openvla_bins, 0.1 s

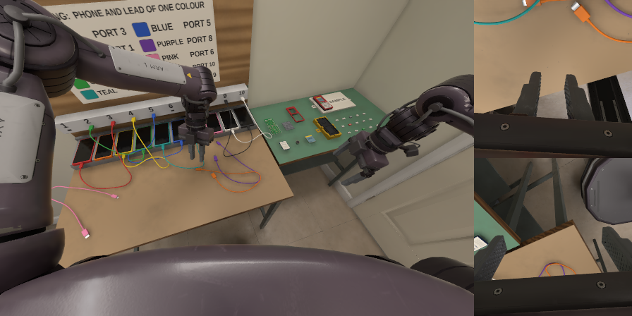R 357 30 539, -24 53 81, -12 82 -57, 110. L -150 -3 596, -11 83 54, 96 23 -17, 27. Base. Head 0 55. Camera 637, 0 -57 -82

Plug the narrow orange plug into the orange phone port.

128 128 128 128 128 128 255 123 131 135 128 145 153 55 128 128 128 128 128
